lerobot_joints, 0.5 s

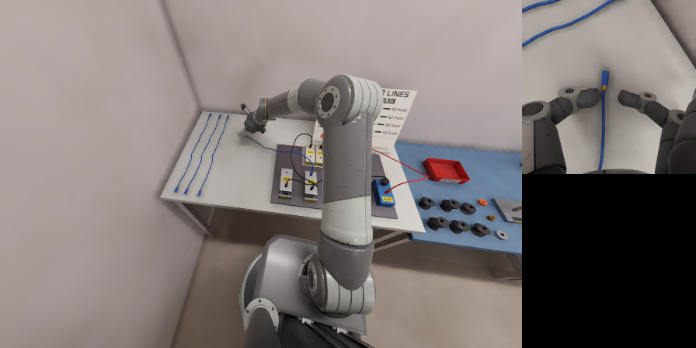R joints -10 46 24 89 -2 19 44, 700 405 868, 34 47 -81, 87 -49 7, 23, tips 0 -24 158, 30 123 159, 0 22 160, -30 123 159. Torso joints 690. Base. Head 13 57. Camera 8 172 1546, 53 12 -84, 22 -98 0
{"j1.pos": -9.7, "j2.pos": 46.0, "j3.pos": 24.3, "j4.pos": 89.1, "j5.pos": -2.4, "j6.pos": 19.0, "j7.pos": 43.7, "grip.pos": 15, "thumb_x.pos": 0.0, "thumb_y.pos": -24.3, "thumb_z.pos": 157.7, "index_x.pos": 30.3, "index_y.pos": 123.0, "index_z.pos": 158.6, "middle_x.pos": 0.0, "middle_y.pos": 22.1, "middle_z.pos": 160.2, "ring_x.pos": -30.3, "ring_y.pos": 122.8, "ring_z.pos": 158.8, "t1.pos": 690.3, "forward.pos": 0.0, "left.pos": 0.0, "turn_left.pos": 0.0, "pan.pos": 12.6, "tilt.pos": 57.1}

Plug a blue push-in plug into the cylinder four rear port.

{"j1.pos": -13.5, "j2.pos": 50.6, "j3.pos": 21.5, "j4.pos": 86.1, "j5.pos": -1.6, "j6.pos": 15.4, "j7.pos": 46.2, "grip.pos": 15, "thumb_x.pos": 0.0, "thumb_y.pos": -23.9, "thumb_z.pos": 157.6, "index_x.pos": 30.3, "index_y.pos": 126.1, "index_z.pos": 155.5, "middle_x.pos": 0.0, "middle_y.pos": 22.3, "middle_z.pos": 159.9, "ring_x.pos": -30.3, "ring_y.pos": 125.0, "ring_z.pos": 156.7, "t1.pos": 690.3, "forward.pos": 0.0, "left.pos": 0.0, "turn_left.pos": 0.0, "pan.pos": 12.6, "tilt.pos": 57.1}
